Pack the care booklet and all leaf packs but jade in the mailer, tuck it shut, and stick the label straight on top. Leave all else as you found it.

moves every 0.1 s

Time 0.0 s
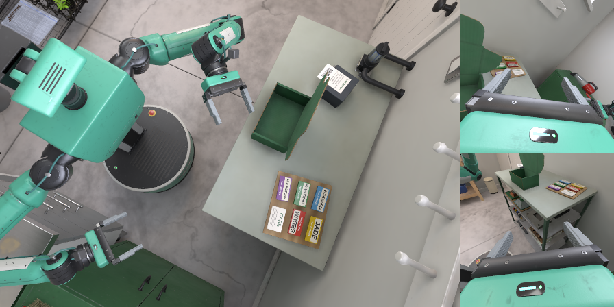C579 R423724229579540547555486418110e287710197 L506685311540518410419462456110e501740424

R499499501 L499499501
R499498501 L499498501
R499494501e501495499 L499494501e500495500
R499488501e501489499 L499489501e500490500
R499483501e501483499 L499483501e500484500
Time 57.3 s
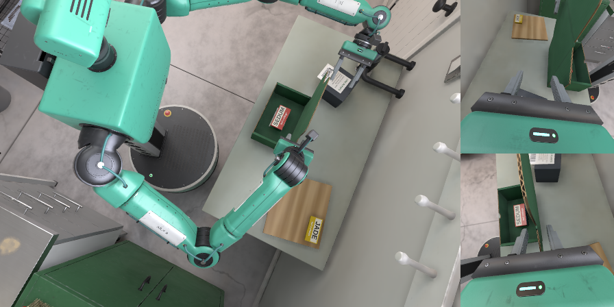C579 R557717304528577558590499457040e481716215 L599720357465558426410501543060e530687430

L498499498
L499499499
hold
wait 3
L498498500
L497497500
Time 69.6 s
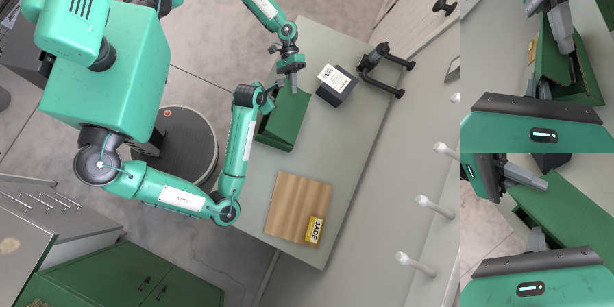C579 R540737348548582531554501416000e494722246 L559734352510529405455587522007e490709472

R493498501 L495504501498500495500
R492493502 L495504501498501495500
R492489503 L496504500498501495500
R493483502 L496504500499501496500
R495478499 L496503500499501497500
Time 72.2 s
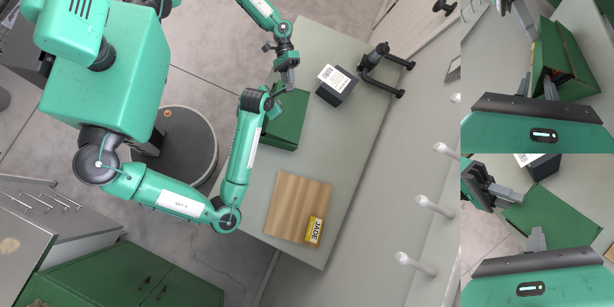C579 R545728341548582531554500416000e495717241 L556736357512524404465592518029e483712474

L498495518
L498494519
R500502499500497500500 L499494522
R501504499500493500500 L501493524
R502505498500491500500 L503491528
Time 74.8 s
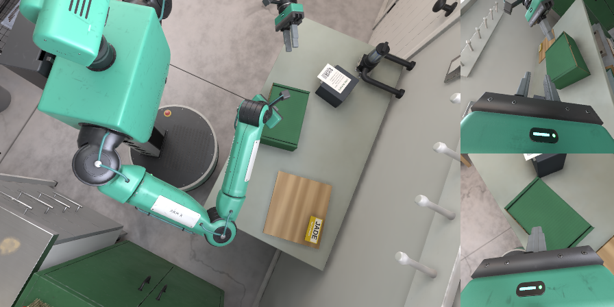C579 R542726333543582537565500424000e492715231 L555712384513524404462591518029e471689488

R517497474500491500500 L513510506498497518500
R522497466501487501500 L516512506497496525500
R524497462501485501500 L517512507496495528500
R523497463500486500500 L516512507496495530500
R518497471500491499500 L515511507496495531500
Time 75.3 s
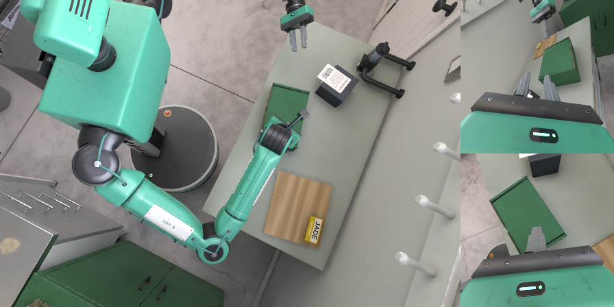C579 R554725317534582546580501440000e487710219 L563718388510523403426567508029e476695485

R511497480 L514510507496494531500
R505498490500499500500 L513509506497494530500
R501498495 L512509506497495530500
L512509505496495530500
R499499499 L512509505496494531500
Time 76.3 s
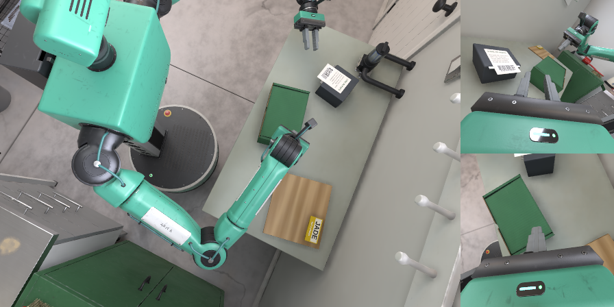C579 R557725312532582547582500443000e486709216 L578729395507517402409461487029e487699478

L512508504496494530500
L512509504497495530500
L513509504497495530500
L513509504496495529500
L512509503497495527500
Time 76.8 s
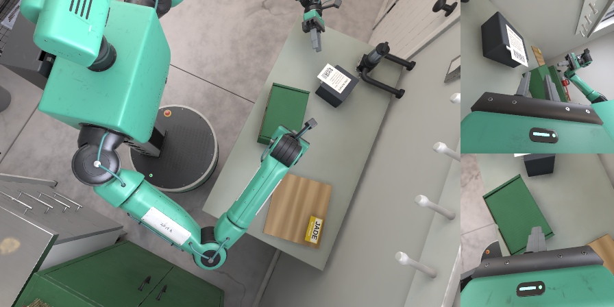C579 R557725312532582547582500443000e486709216 L585735398509514401444418484029e492702473

L511508501497495524500
L510507499498496521500
L508507497498497518500
L507506496498497516500
L506507493498497515500
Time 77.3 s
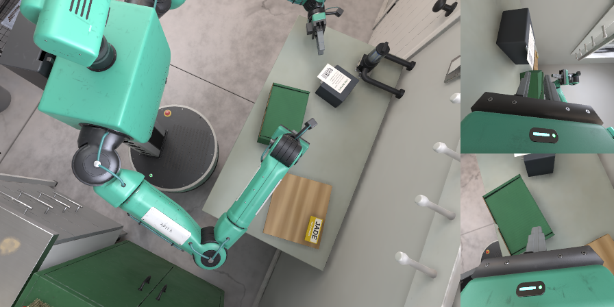C579 R557725312532582547582500443000e486709216 L591739398510513401480403485029e497704469

L505507491498497515500
L505507489498497516500
L504506486498497516500
L502505486499497514500
L500504488499498511500
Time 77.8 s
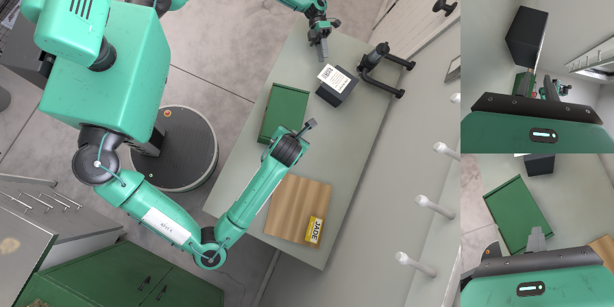C579 R557725312532582547582500443000e486709216 L594743392512512402508401489029e500705465

L500501493
L499499497500500502500
L499499499
Le503498498
hold
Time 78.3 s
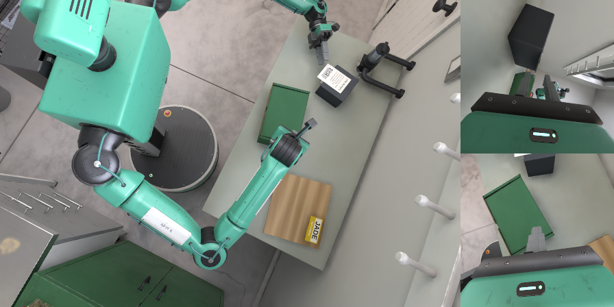C579 R557725312532582547582500443000e486709216 L594744390512512402514402489029e501705465

hold
L499499494500500500497
L500499489500500500495
L500500485
L500501485
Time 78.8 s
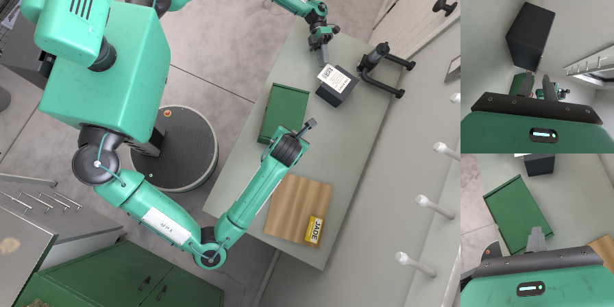C579 R557725312532582547582500443000e486709216 L594744387512512402514402489024e502706463

L500502485
L500502486
L499501491
hold
hold
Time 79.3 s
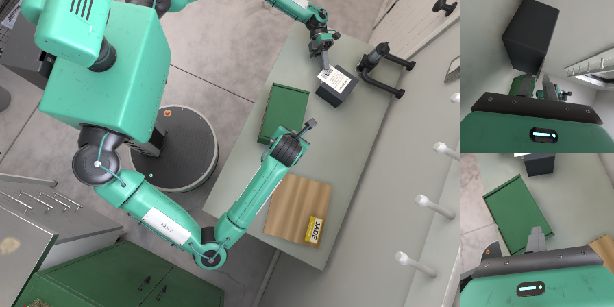C579 R557725312532582547582500443000e486709216 L595746382512512402514402489024e503707461

L499498500500500500476
hold
hold
hold
L498503499
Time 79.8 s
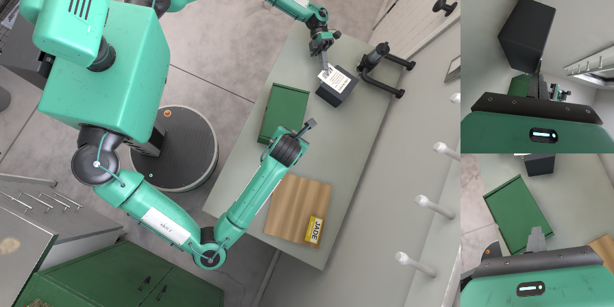C579 R557725312532582547582500443000e486709216 L595744382512512401513401490000e504707461

L498496500
L498488500
L498478501
L496474501500499500500
L491475497500498500500
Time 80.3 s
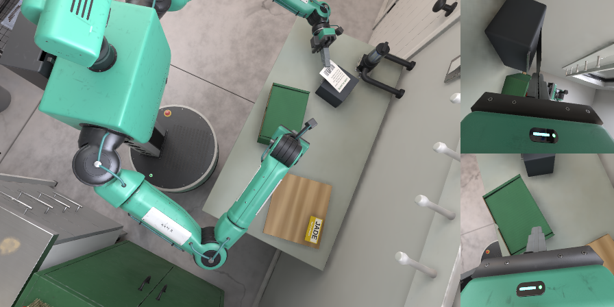C579 R557725312532582547582500443000e486709216 L595738382513512402514402489000e502703465

L484478490500497500500
L474482481500495499500
L464486475499492499500
L459489472499491499500
L458490471499490499500
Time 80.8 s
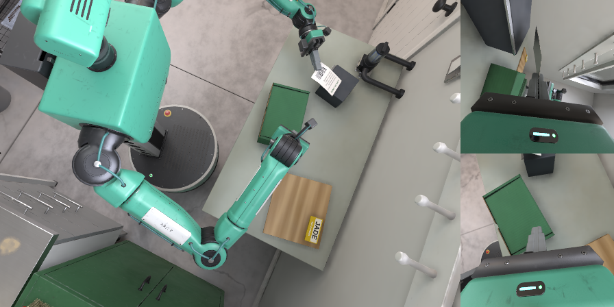C579 R557725312532582547582500443000e486709216 L581729372524511404513401492000e492699475

L458492470499489498500
L459493470499489498500
L459494470499489499500
L459495468499489499500
L459498467500491499500
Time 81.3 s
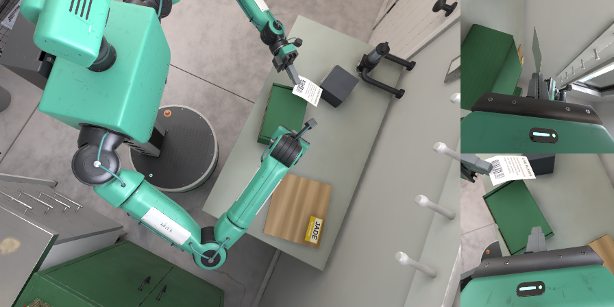C579 R557725312532582547582500443000e486709216 L560726356543509410512401496000e481705479

L460501467500492499500
L463505469500494499500
R499500501 L468510472
R501502508 L477515480500499499500
R504506518 L487519488
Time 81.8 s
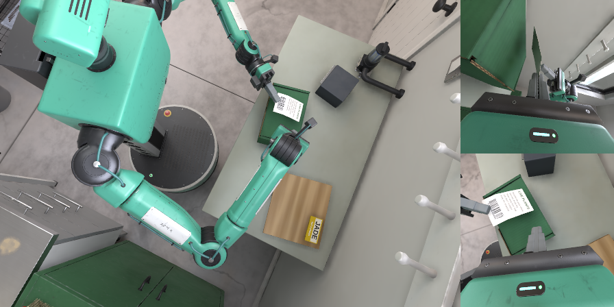C579 R558725313532582547582500443000e487709217 L543729340551508415510401497000e476722472

R508510531 L494519496
R511513540 L498517499
R510513539 L499514500
R508512531 L499511500
R504513518 L499507499
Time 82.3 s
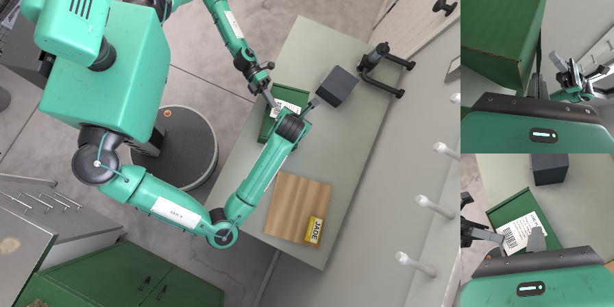C579 R562732331532582547582501443000e494712232 L542738340551508415510401497000e471729469

R501513508 L499502499
R499509502
R499504500
hold
hold
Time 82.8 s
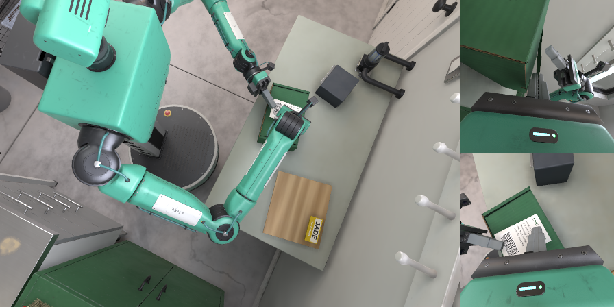C579 R563736333532582547582501443000e494714234 L542739339551508415510401497000e471729469

hold
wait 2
L499500499
hold
L499499499
hold
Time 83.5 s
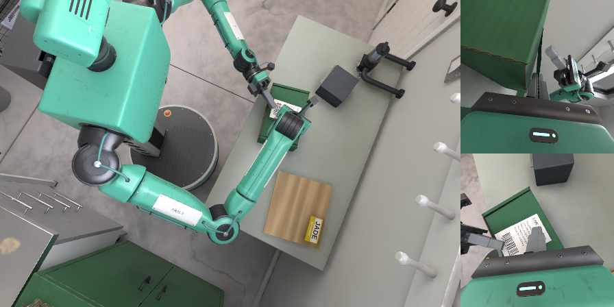C579 R563736333532582547582501443000e494714234 L542739339551508415510401497000e471729469

L499499499
hold
R499501500
R499503500
R498505500
R498505499
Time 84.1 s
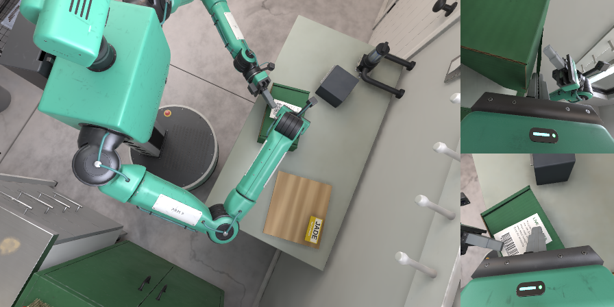C579 R563738334532582547582501443000e494715234 L542739339551508415510401497000e471729469

R499505499
R499504499
R499504499
R499504499
R499505499
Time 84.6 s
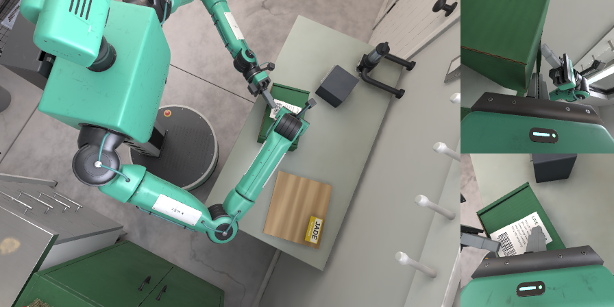C579 R563741334532582547582501443000e493716234 L542739339551508415510401497000e471729469

R499505500
R499505500
R499507500
R499499499
hold
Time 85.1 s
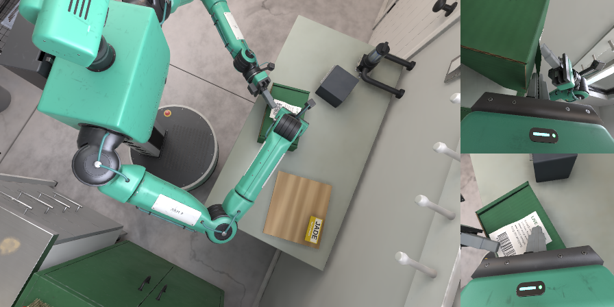C579 R563741333532582547582501443000e493716234 L542739339551508415510401497000e471729468

hold
hold
hold
hold
R499501500
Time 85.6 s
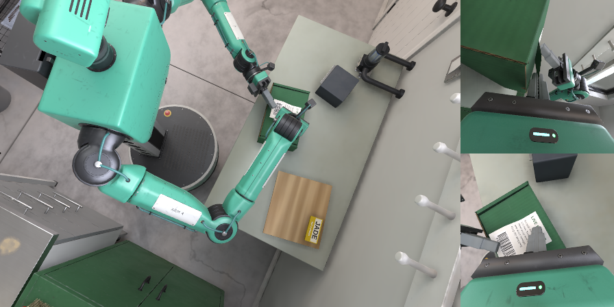C579 R563741334532582547582501443000e493716234 L542739339551508415510401497000e471729469

R499502500
R499503500
hold
hold
L499499499500500500512
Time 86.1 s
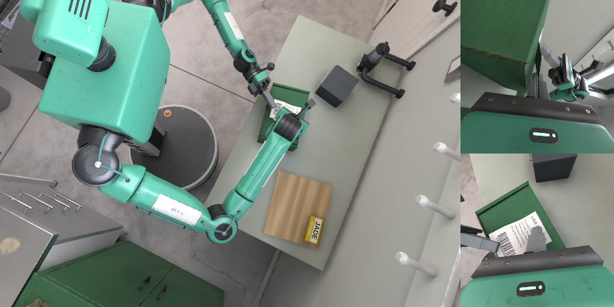C579 R563741334533582547582500443000e493716234 L542739339551508415510401497003e471729469

hold
hold
hold
L498499500
L496496501
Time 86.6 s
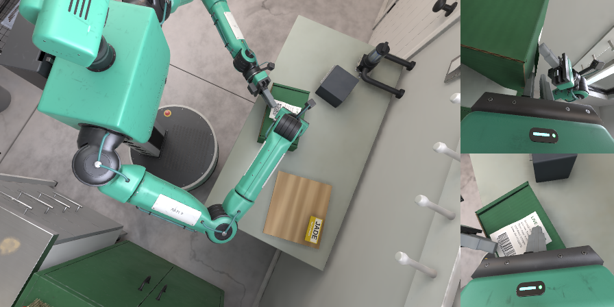C579 R563741334533582547582500443000e493716234 L542739339551508415510401497012e471729469

R499504500 L491494502
L483493504
L480493506
L482492508
R499500500 L489487514500500500509
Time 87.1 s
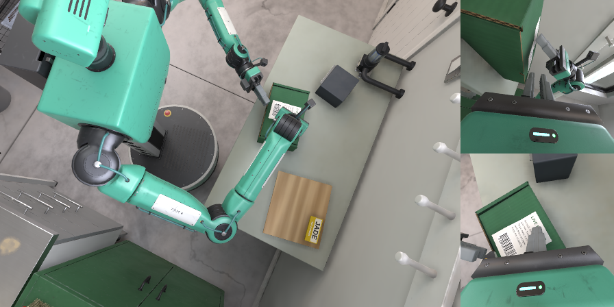C579 R563741334533582547582500443000e493716234 L534735343552508415510401497012e466727472

R499494500 L498479523
R491490502 L505473529500500500518
R476490506 L508471532
R471495507 L509470534500500499511
R479501505 L510470534
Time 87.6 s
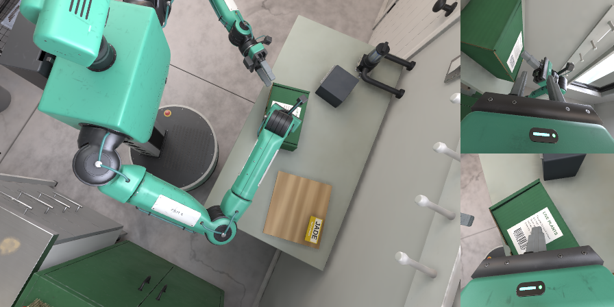C579 R555738336532582547582500443000e492716232 L538721359552508415510401496042e462710484

R491507501 L510472533499500500512
R497511500 L511474532
R499509499 L510477528500500499508
R499505499 L508480523500500499500
L505486516
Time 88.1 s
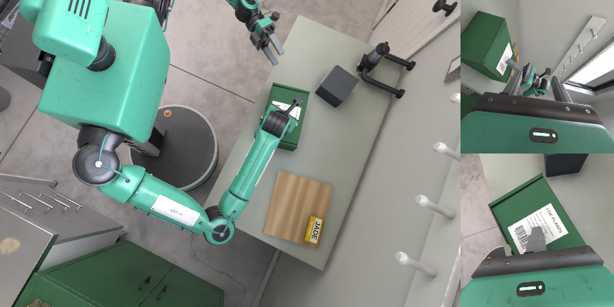C579 R554741336533582547582500443000e491718232 L543710374551508415510401497062e456693491

L502493507
hold
hold
R499500499
R499494499
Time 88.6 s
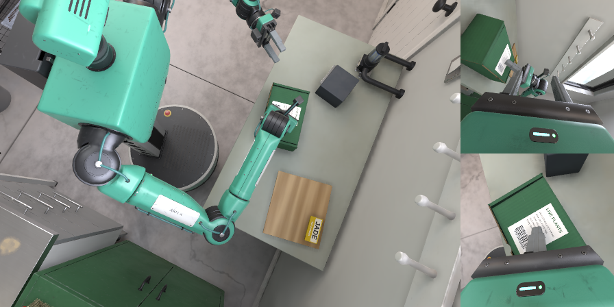C579 R554741336532582547582501443000e491718232 L544709375551508415510401497062e455692492

R491489501
R476489506
R471496507
R480502505
R492507502
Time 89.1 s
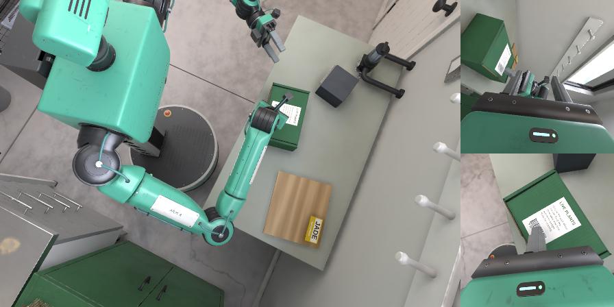C579 R545739339533582547582500443000e490719231 L543709375551508415510401497062e455692492

R497511500
R498510499
R499506499
hold
hold
hold
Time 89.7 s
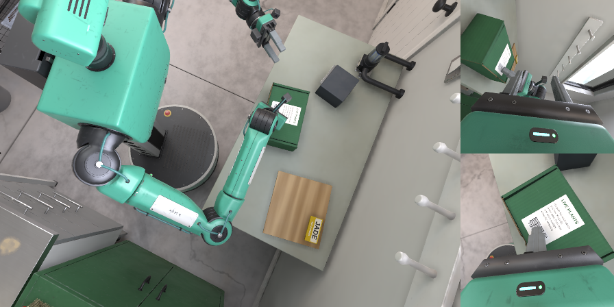C579 R545741339533582548582500443000e489721231 L543709375551508415510401497062e455692492

hold
R499501499
R499494499
R499484498500500500513
R498476497
R495470492500500500534
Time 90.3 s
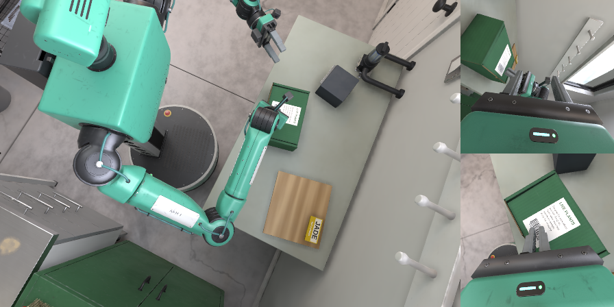C579 R545736338533582547582501443013e490718231 L544709375551508415510401497062e455692492

R492462485
R489459476500500500520
R486463470
R482468466500500500516
R480473464
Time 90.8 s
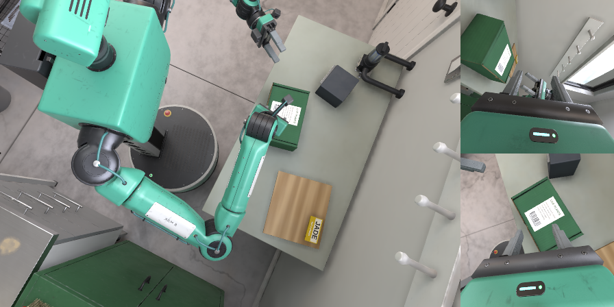C579 R539718325533582547582500443069e489709220 L544709375551508415510401497062e455692492

R480480466
R483486472
R488492482
R494497492
hold
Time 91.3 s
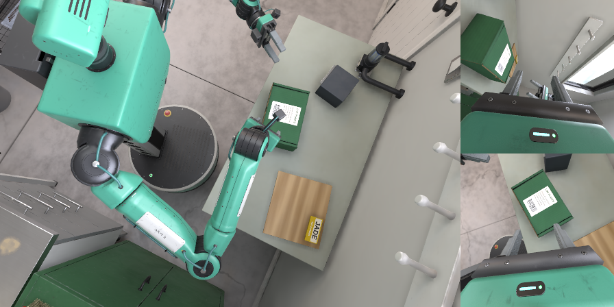C579 R532711313533582547582500443069e483706210 L543709375551508415510401497062e454692492

hold
hold
hold
hold
L497498500
hold
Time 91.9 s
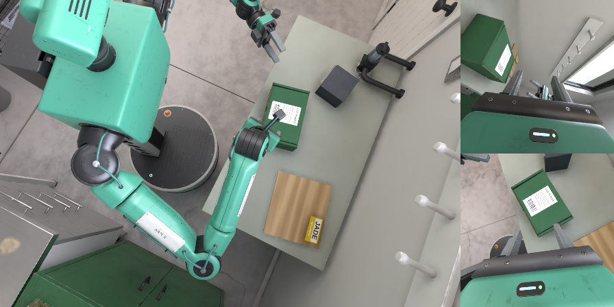C579 R533711313533582547582500443069e483706210 L543709375551508415510401497062e454692492

hold
hold
hold
hold
hold
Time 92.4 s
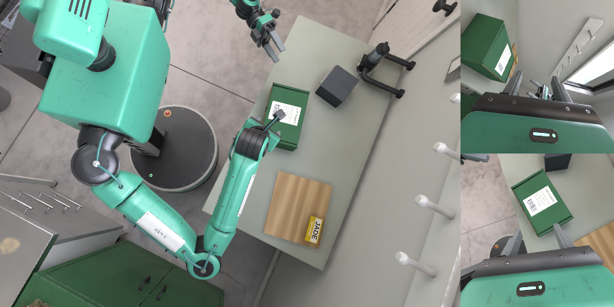C579 R533711313533582547582500443069e483706210 L543709375551508415510401497062e454692492

hold
hold
hold
